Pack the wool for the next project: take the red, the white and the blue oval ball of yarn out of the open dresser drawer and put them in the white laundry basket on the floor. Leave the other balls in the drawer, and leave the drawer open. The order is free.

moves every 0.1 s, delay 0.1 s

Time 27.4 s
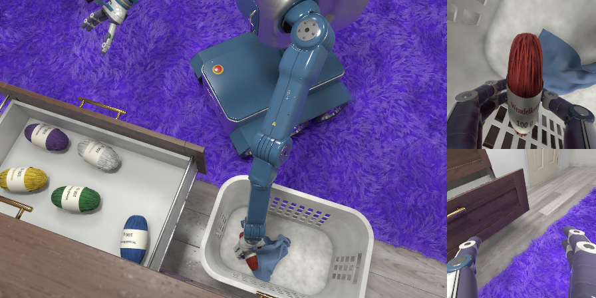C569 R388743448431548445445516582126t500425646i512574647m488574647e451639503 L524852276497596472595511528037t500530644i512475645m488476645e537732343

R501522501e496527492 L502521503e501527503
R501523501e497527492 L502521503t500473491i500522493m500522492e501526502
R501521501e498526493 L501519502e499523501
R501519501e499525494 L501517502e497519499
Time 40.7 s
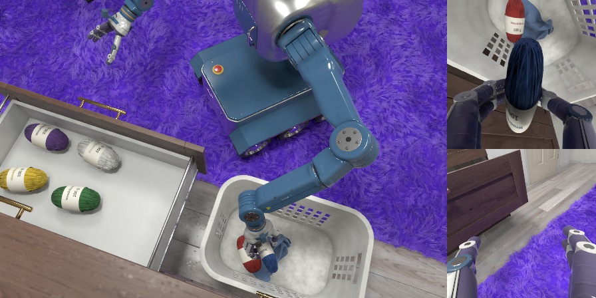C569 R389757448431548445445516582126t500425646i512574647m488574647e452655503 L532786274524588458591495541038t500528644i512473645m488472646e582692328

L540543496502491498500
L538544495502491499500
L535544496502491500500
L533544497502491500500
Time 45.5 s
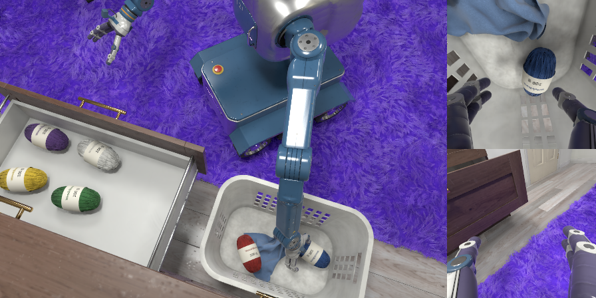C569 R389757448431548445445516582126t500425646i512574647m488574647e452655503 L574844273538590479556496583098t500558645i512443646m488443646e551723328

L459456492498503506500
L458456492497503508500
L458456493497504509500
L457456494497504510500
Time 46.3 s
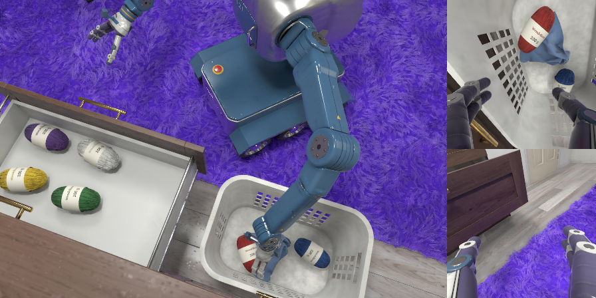C569 R389757448431548445445516582126t500425646i512574647m488574647e452655503 L536806266509595470561519577098t500558645i512443646m488443646e569694326

L458456502503503517500
L460456505505502517500
L461456508506502517500
L461454511507501517500t500501500i500498500m500498500
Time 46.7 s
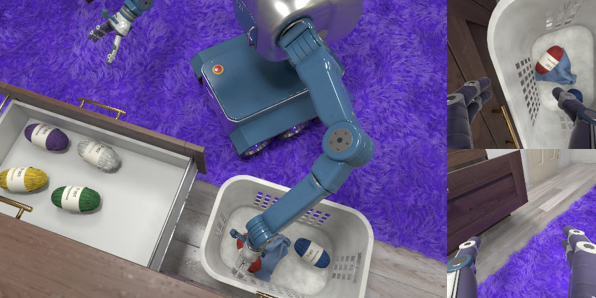C569 R389757448431548445445516582126t500425646i512574647m488574647e452655503 L516788266485596475557529577098t500558645i512443646m488443646e578691327

L463455513508501516500t500500501i500499500m500499500
L464454516508501514500t500502500i500498500m500498500
L464453518509501513500t500501500i500499500m500499500
L465455520509501510500t500503500i500497500m500497500
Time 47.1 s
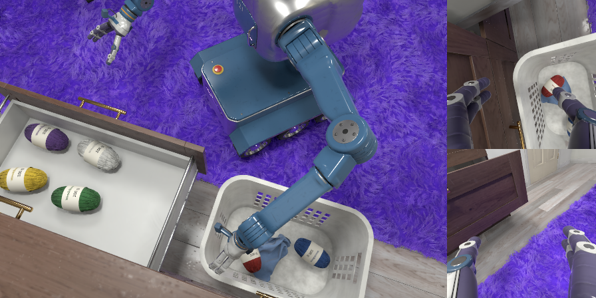C569 R389757448431548445445516582126t500425646i512574647m488574647e452655503 L499770271466593485552532579101t500560645i512442647m488442646e578684329

L464455521508501509500t500501500i500499500m500499500
L463456524508501507500t500503500i500497500m500497500
L463458525508501505500t500501500i500499500m500499500
L461462527508502504500t500502500i500497500m500497500
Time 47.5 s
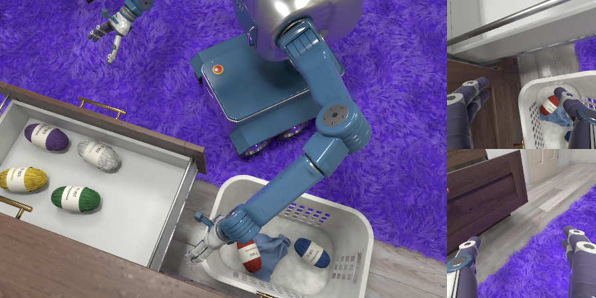C569 R389757448431548445445516582126t500425646i512574647m488574647e452655503 L482751279456589496549528582106t500562645i512439647m488439647e570673332

L458465529508503504500i500498500m500498500
L455473532508503504500
L452483534507503504500
L449493536505503503500
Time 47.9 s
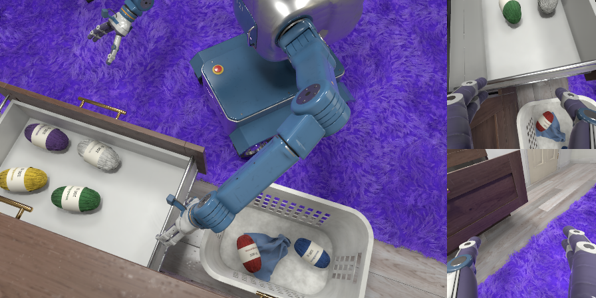C569 R389757448431548445446516582126t500425646i512574647m488574647e452655503 L463737291451587507551521583109t500564645i512438647m488438647e555662338

L450501537504502503500
L450507538503502503500
L450511539503501502500
L451513540
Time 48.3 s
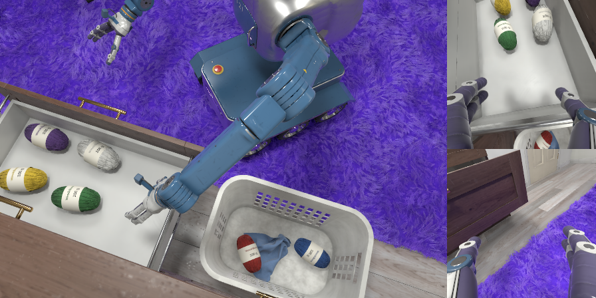C569 R389757448431548445446516582126t500425646i512574647m488574647e452655503 L442737306449585513553519583109t500564645i512438647m488438647e536659345

L453514540503500501500
L454515541503499500500
L453516543503499499500
L455515544503499499500
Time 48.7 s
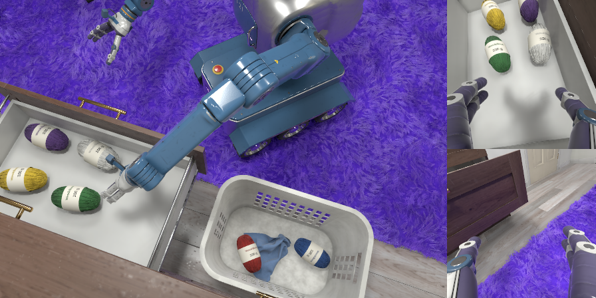C569 R389757448431548445446516582126t500425646i512574647m488574647e452654503 L422742322450585516553515584109t500564645i512438647m488438647e518662355

L457514543503499500500
L463513539503498500500
L468512535503498500500
L475511530
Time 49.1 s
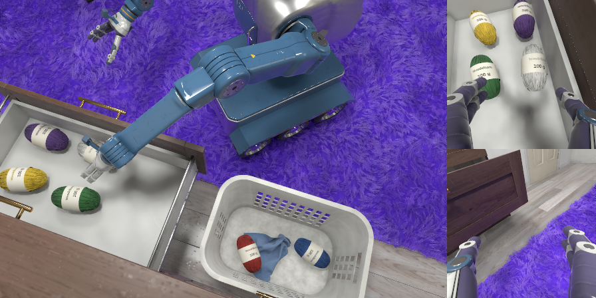C569 R389757448431548445446516582126t500425646i512574647m488574647e452655503 L405746337451586518551511585109t500564645i512438647m488438647e503669365

L480509525502499500500
L489505517
L497503508
hold
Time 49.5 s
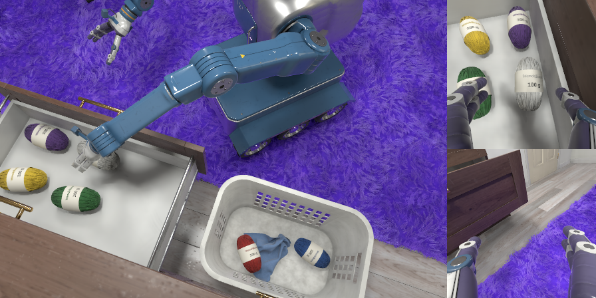C569 R389757448431548445445516582126t500425646i512574647m488574647e452655503 L397749346452585519550509586109t500564645i512438647m488438647e497676371

L503501501500500501500
hold
hold
L501506500
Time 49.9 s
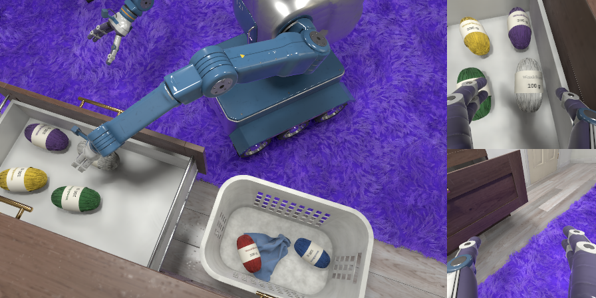C569 R389757448431548445445516582126t500425646i512574647m488574647e452655503 L396749346451585519550509586109t500564645i512438647m488438647e497676371

L499516498500500501500
L497528499
L495536501
L495540505
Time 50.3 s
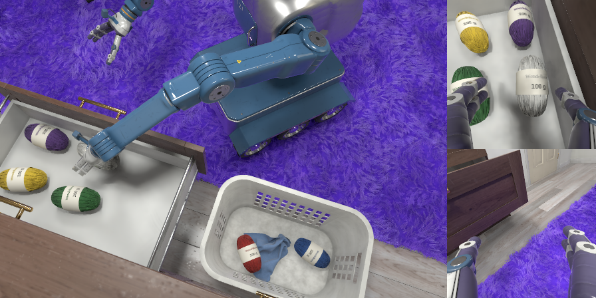C569 R389757448431548445445516582126t500425646i512574647m488574647e452655503 L395755345451585519550509586109t500564645i512438647m488438647e495682370

L497539509500500501500t500499500i500501500m500501500
L499533510t500494500i500505500m500505500
L501525509t500499500
L502519508i500505500m500505500
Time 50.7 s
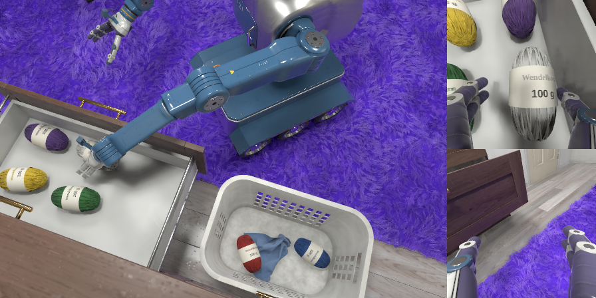C569 R389757448431548445445516582126t500425646i512574647m488574647e452654503 L391772347451585520550509586104t500561645i512440647m488440647e491696370

L503513507i500505500m500505500
L505507506i500505500m500505500
Li500505500m500505500
Li500505500m500505500
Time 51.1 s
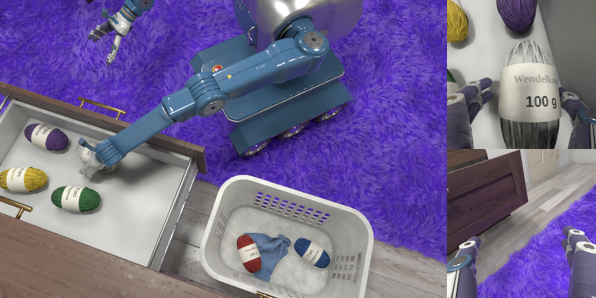C569 R389757448431548445445516582126t500425646i512574647m488574647e452655503 L390777348451585520550509586100t500563645i512446647m488446647e491703371

Li500505500m500505500
Li500505500m500505500
Li500505500m500505500
Li500505500m500505500
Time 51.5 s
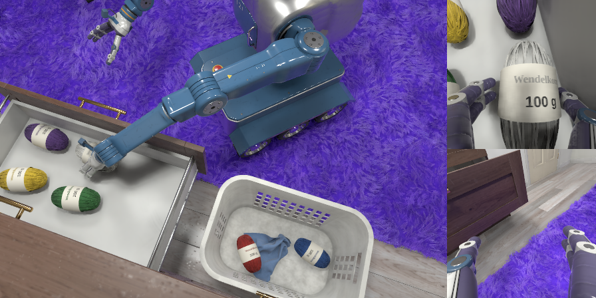C569 R389757448431548445445516582126t500425646i512574647m488574647e452655503 L390777348450585520550510586094t500563645i512452647m488452647e491703371

Li500505500m500505500
Li500505500m500505500
Li500505500m500505500
Li500505500m500505500
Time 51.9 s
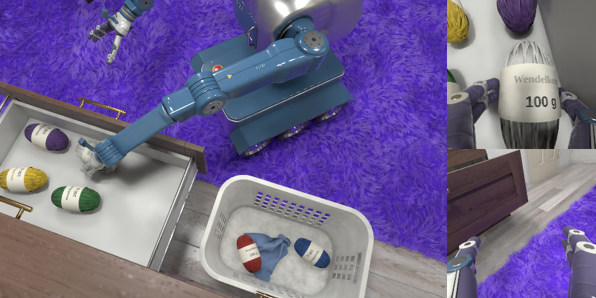C569 R389757448431548445445516582126t500425646i512574647m488574647e452655503 L390777348450585520550510586088t500563645i512458647m488458646e491703371

Li500505500m500505500
Li500505500m500505500
Li500501500m500505500
Li500499500m500505500
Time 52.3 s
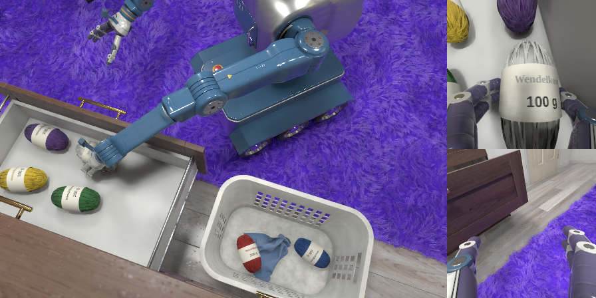C569 R389757448431548445445516582126t500425646i512574647m488574647e452655503 L390777348450585520550510586084t500563645i512462647m488463647e491703371

Li500499500m500505500
Lm500505500
Lm500505500
Lt500483500i500505499m500505499
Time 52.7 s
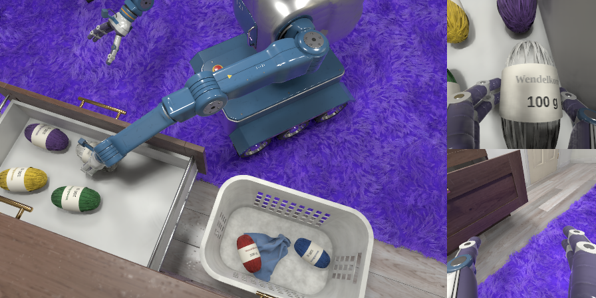C569 R389757448431548445445516582126t500425646i512574647m488574647e452655503 L390777348450585520550510586081t500563645i512462647m488468647e491703371

L508500504500499501500t500469500i500515498m500514497
Lt500459496i500524495m500524493
Lt500462495i500529493m500530490
Lt500465494i500532492m500533489
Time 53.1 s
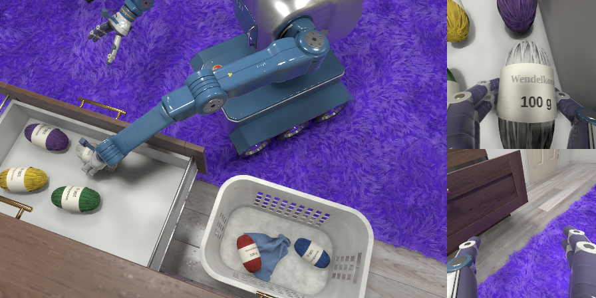C569 R389757448431548445445516582126t500425646i512574647m488574647e452655503 L390777348450584519549510586066t500548645i512463646m488468647e491701371

hold
L507498502
L511494498
L515489493500500499500
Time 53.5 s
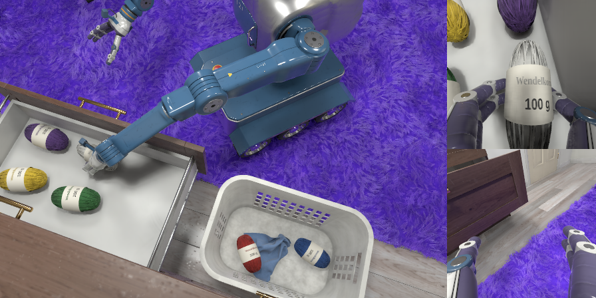C569 R389757448431548445445516582126t500425646i512574647m488574647e452655503 L390777348450584519549510586052t500544645i512473646m488477645e491701371

L519484488i500519493m500522492
L523481484501500498500t500466491i500525491m500527490
L527478480501499498500
L529475477501499498500
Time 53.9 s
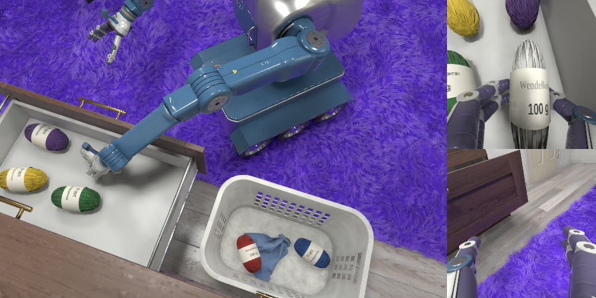C569 R389757448431548445445516582126t500425646i512574647m488574647e452655503 L397770342451585520549508587043t500540645i512478645m488482644e493692368

L530473475501499498500
L531474474500499498500t500468491i500520493m500522492
L530476477
L527479479500499499500
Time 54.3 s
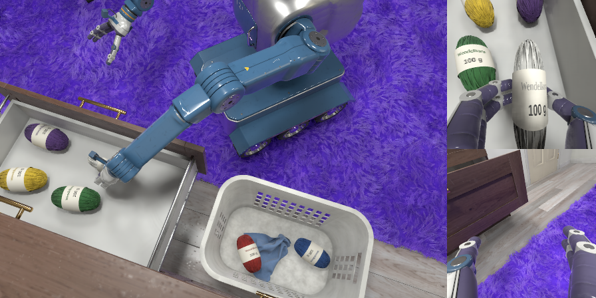C569 R389757448431548445445516582126t500425646i512574647m488574647e452655503 L407761332453586519548507587038t500538644i512481645m488485644e501680362

L523483482500499500500
L518487486500499500500
L511492493
hold
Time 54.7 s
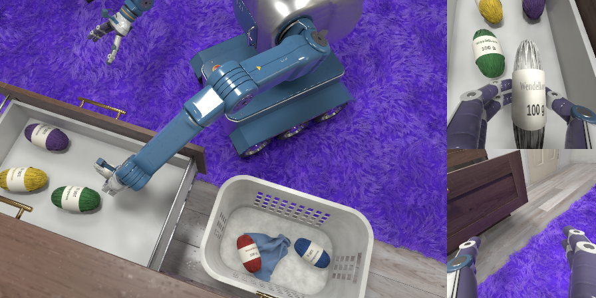C569 R389757448431548445445516582126t500425646i512574647m488574647e452655503 L416753324452586519547507588037t500537645i512481645m488485644e508672357

hold
L502500501
L504498499
L511493493500499500500
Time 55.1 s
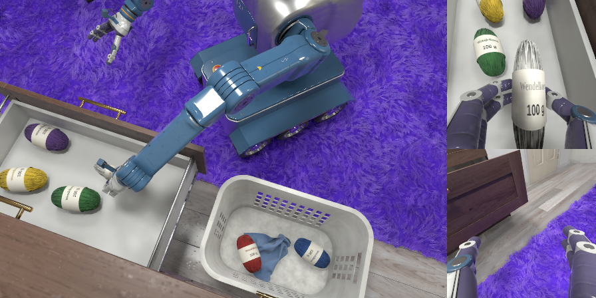C569 R389757448431548445445516582126t500425646i512574647m488574647e452655503 L417753323453586519547506588037t500537645i512481645m488485644e508672357

L519487486500499501500
L526481479500498502500
L532478474
L537476470500499502500
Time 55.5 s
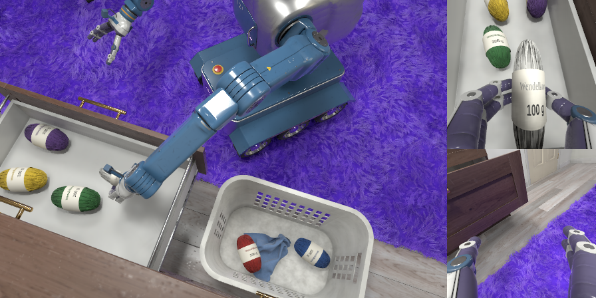C569 R389757448431548445445516582126t500425646i512574647m488574647e452655503 L424747316451585518545507589037t500537645i512481645m488485644e514668354

L540477468500499503500
L542479467501498503500
L542481468501498503500
L545484467501498504500
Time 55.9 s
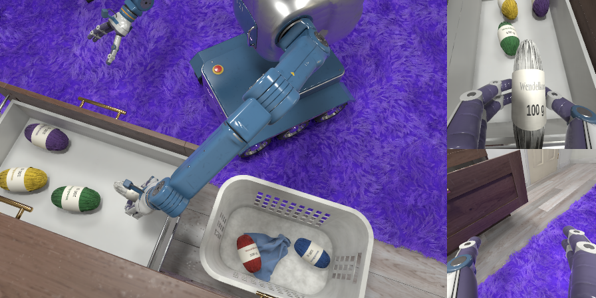C569 R389757448431548445445516582126t500425646i512574647m488574647e452655503 L440738303447583518543508590037t500536645i512481645m488485644e529663346

L547489468501499504500
L549494467502498503500
L549500469502497503500
L549507471502497503500
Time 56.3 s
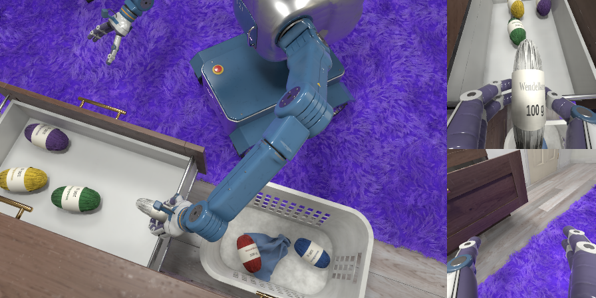C569 R389757448431548445445516582126t500425646i512574647m488574647e452655503 L458734290442579519541509591037t500536645i512481645m488485644e546665338

L550514473503496504500i500520491m500520492
L548522476503495503500
L545530480502495502500
L540537483502495500500
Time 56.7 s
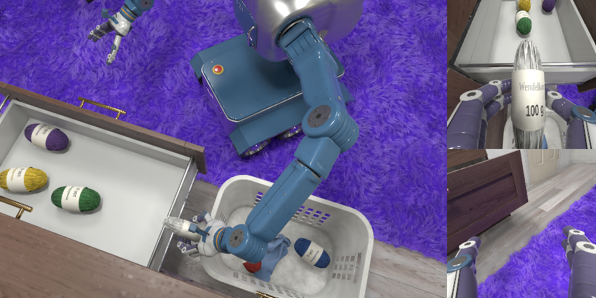C569 R389757448431548445445516582126t500425646i512574647m488574647e452655503 L477741279436575518535507593037t500536645i512481645m488485644e562673331

L535542487502494499500
L533546490502494498500
L531546491503493498500
L530546492503493497500
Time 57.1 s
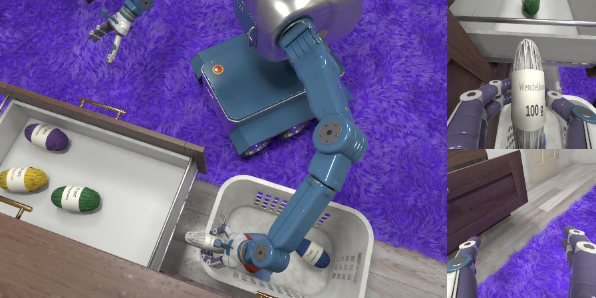C569 R389757448431548445445516582126t500425646i512574647m488574647e452655503 L491759273435575516528504596037t500536645i512481645m488485644e570683328

L530547493503493497500
L529546495503493497500
L529547496504492497500
L530547496504491497500
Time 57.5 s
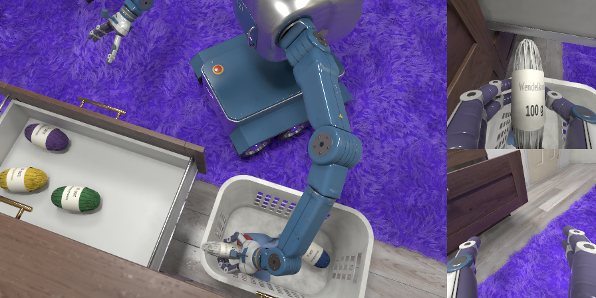C569 R389757448431548445445516582126t500425646i512574647m488574647e452655503 L502778269436576514518498598037t500536645i512481645m488485644e570692326

L530546497503490497500
L530545499502489498500m500520493
L530546500502488498500
L531546499501486497500
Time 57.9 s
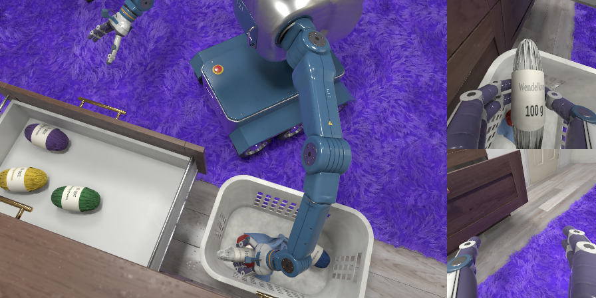C569 R389757448431548445445516582126t500425646i512574647m488574647e452655503 L514798268437577508504492600037t500536645i512481645m488485645e567701325

L532546500501485497500
L532544500500483497500
L532545500500482496500
L531543501500481496500
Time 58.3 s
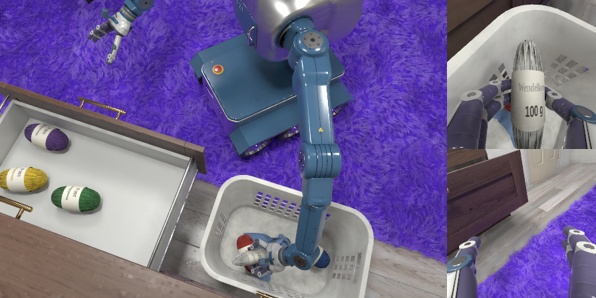C569 R389757448431548445445516582126t500425646i512574647m488574647e452655503 L527818267440580495481491598037t500536645i512481645m488485645e565711325

L529539502499481496500
L528537503499481496500
L526536504500481496500
L524534505500481496500
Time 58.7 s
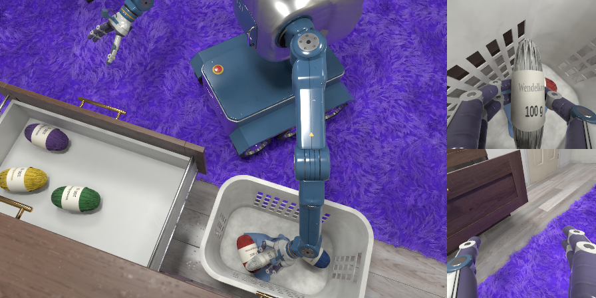C569 R389757448431548445445516582126t500425646i512574647m488574647e452655503 L538832267447583482458493591037t500536645i512481645m488485645e562720326

L524534506500481495500
L521532507500481495500
L519532507500481496500
L516531507499481496500
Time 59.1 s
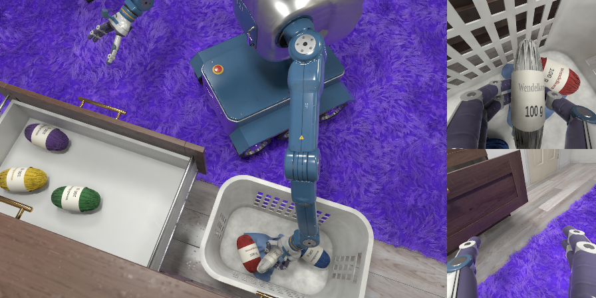C569 R389757448431548445445516582126t500425646i512574647m488574647e452655503 L548846269459586470435496576037t500536645i512481645m488485645e558730328

L513531508499482496500
L508529508499483496500
L505526508499485496500
L501521507499488497500
